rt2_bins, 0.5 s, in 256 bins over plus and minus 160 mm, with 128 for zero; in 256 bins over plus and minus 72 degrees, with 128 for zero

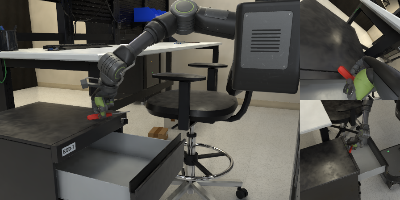R 555 35 707, -1 0 -100, 79 -61 -1, 6, tips 19 35 97, 22 63 97, 6 50 61, -12 47 55, -26 45 51. Camera 17 778 975, 41 -88 -22, -91 -42 -1

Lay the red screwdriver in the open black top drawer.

0 69 113 67 128 128 115 255 128 128 128 128 128 128 128 128 128 128 128 128 128 128 128
